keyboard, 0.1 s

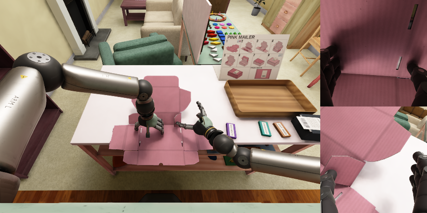R 153 601 419, -41 35 84, 79 -34 52, 126, tips 0 -76 144, 23 74 147, 0 74 147, -23 74 147. L -58 665 372, 1 100 8, -100 1 1, 119, tips 0 70 144, 23 -68 146, 0 -67 147, -23 -68 147. Base. Head 0 52. Camera 1484, 0 78 62, 100 0 0

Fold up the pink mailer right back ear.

R> f1 w1 L> x4
